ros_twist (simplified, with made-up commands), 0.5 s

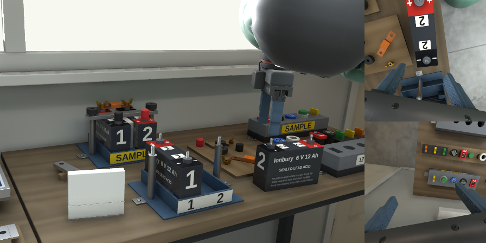R 661 -301 343, 0 0 -100, 0 100 0, 110. L 635 243 149, 0 1 -100, -68 73 1, 74. Base. Camera 250 1044 400, 59 -76 -29, -78 -63 6

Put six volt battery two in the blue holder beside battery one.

right_twist: {linear: {x: 0.000, y: -0.002, z: -0.001}, angular: {x: 0.00, y: 0.00, z: 0.00}}
right_gripper: {position: 0.110}
left_twist: {linear: {x: -0.062, y: -0.104, z: -0.009}, angular: {x: 0.00, y: -0.01, z: 0.62}}
left_gripper: {position: 0.074}
cmd_vel: {linear: {x: 0.000, y: 0.000}, angular: {z: 0.000}}
